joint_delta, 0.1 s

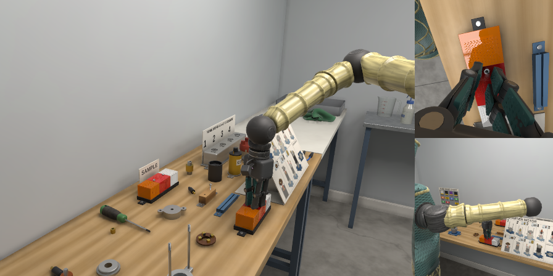R joints 97 58 62 124 81 70 4, 579 -244 936, 0 1 -100, 89 -46 0, 17. Torso joints 772. Camera 284 647 1435, 45 -84 -31, -88 -48 3

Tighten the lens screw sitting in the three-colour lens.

R514495485494503490247500
